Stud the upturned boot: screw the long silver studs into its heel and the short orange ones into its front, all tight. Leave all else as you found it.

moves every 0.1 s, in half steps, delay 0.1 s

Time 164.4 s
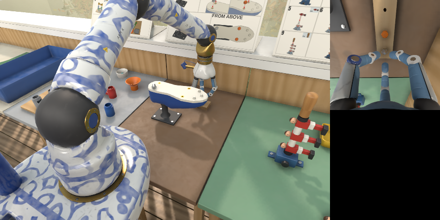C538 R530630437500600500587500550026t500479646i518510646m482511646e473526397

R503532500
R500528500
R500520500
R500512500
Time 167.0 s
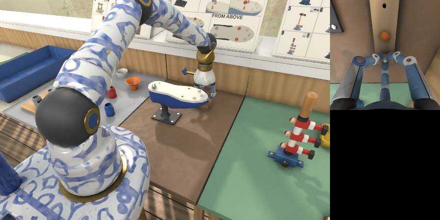C538 R530634437500600500587500549012t500487647i512507647m488507647e474526397

R486420497
R476404496500494500500t500508496i489494494m510493494e464440479
R466408495500460500500t500507497i491495495m509494495e464436473
R460420495500424500500t500508496i490494494m510493494e474438466
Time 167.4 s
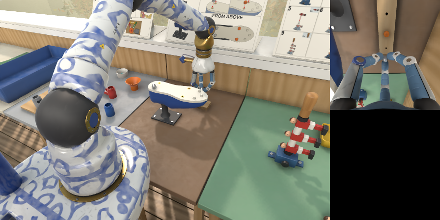C538 R527616436500600501584499554012t500486647i512507647m488507647e468514392

R462436493499402499500t500509496i488493494m511493494
R465452493499392499500
R466464495499390501500m512492494
R463466495499390501500
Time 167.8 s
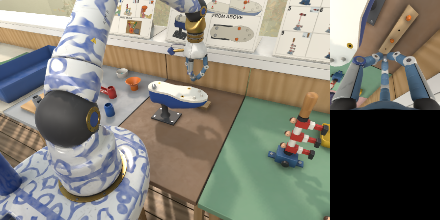C538 R518604435501600500526499596011t500486647i512507647m488507647e466503384

R460468495500390500500
R459470493500390500500
R459474493500392500500
R456478493500390500500e490474470
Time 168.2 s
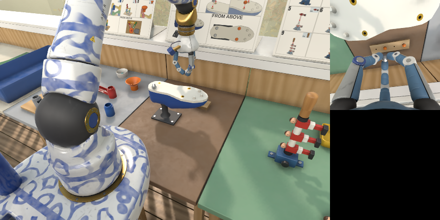C538 R510597434500600500447500585011t500486647i512507647m488506647e465495376

R453480493499390499500
R450482493499388499500
R452486492500392500500
R448492491500394500500
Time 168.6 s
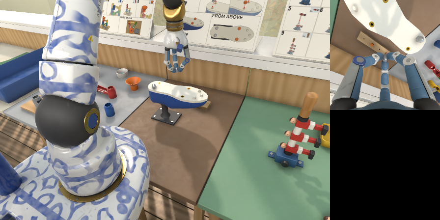C538 R499593432500600500402500519011t500486647i512507647m488506647e464490370

R436500491500414500500
R431508491499440501500
R449516492499468501500
R473522496t500508496i490495495m510494494
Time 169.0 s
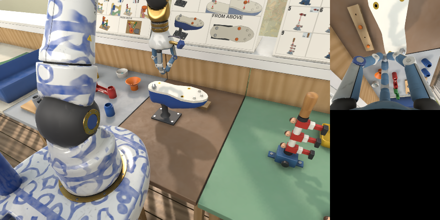C538 R486594430500600500407500463011t500486647i512507647m488506647e461487366

R489516500t500507497i492496496m509495495
Rm509494495
Ri492495496
hold
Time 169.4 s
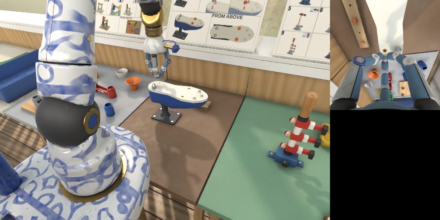C538 R484597430500600500408500461012t500486647i512507647m488506647e461488367

hold
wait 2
R500506500497500497500
R499514501494500497500
R499520504491500497500
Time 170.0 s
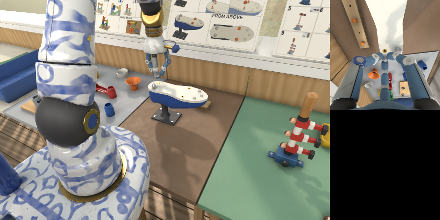C538 R484598430501600498408500461012t500486647i512507647m488506647e461489368

R500520503490500499500
R499520501490500499500
R500518500491500497500
R500516500
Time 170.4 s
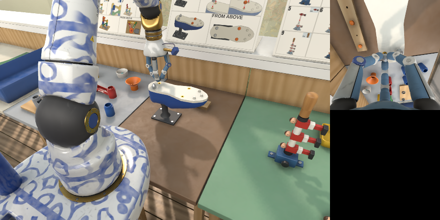C538 R484602430502600491408498461012t500486647i512507647m488506647e461492373

R500512500499500499500
R500508500
R500508500t500509496i490496495
R500508500t500510495i489495494m510494494
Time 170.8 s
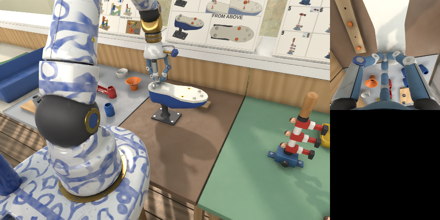C538 R484604430503599490408499461011t500486647i513506647m489506646e461493374

Ri487494494m511493494
Ri488494494
Rt500510495
R500506500501504501500t500512494i485493493m512492493
R500506500511526503500t500516492i481490489m517490489
R501506499521554504500t500517491i480490488m518489488
R501506499517584500500m517489489e482488487
